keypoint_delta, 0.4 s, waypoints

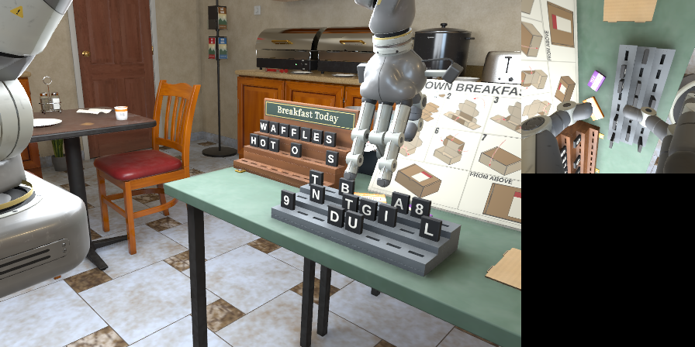R 253 172 735, 24 95 21, -63 32 -71, 46, tips 0 -36 158, 30 125 157, 0 34 160, -30 123 159. Base. Camera 340, 0 29 96, 100 -1 0

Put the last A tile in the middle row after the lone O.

R505502485503498507493502505t500499500i500500500m500499500r500503497 B500500500
